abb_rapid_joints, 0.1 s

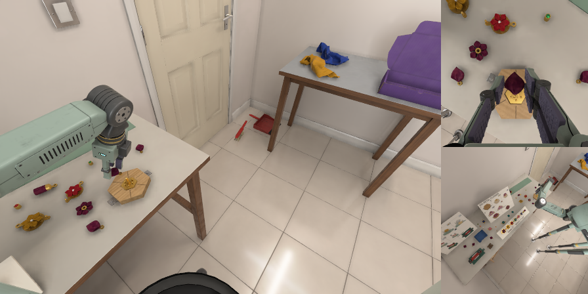R joints -64 103 87 114 98 95 -110, 713 124 99, 18 32 -93, 87 -49 0, 32. Torso joints 616. Base. Camera 231 -32 568, 66 -28 -70, -39 -92 0
MoveAbsJ [-63.9,102.6,87.0,114.2,97.7,95.3,-110.4], vmax, fine, tool0;
g_MoveTo 32.4;
Set_torso [615.9];
Set_base [0.0,0.0,0.0];

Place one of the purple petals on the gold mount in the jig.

MoveAbsJ [-63.5,100.5,90.5,114.4,101.5,93.0,-111.5], vmax, fine, tool0;
g_MoveTo 29.9;
Set_base [0.0,0.2,0.0];
